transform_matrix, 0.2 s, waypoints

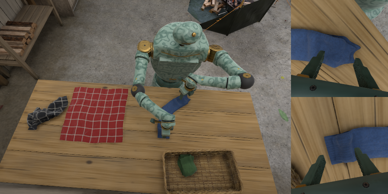R 650 -79 834, 1 0 -100, -100 -1 -1, 63. L 373 73 835, 1 -1 -100, -52 85 -1, 62. Base. Camera 978 -192 1900, -48 -2 -88, -6 100 1
right matrix: 0.007 -1.000 0.007 0.650 -1.000 -0.007 -0.004 -0.079 0.004 -0.007 -1.000 0.834; gripper: 0.063
left matrix: -0.852 -0.524 0.010 0.373 -0.524 0.852 -0.006 0.073 -0.006 -0.011 -1.000 0.835; gripper: 0.062
base: 0.000 0.000 0.000

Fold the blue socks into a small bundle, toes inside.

right matrix: 0.007 -1.000 0.005 0.650 -1.000 -0.007 -0.004 -0.079 0.004 -0.005 -1.000 0.834
left matrix: -0.852 -0.524 0.008 0.373 -0.524 0.852 -0.004 0.073 -0.004 -0.007 -1.000 0.837
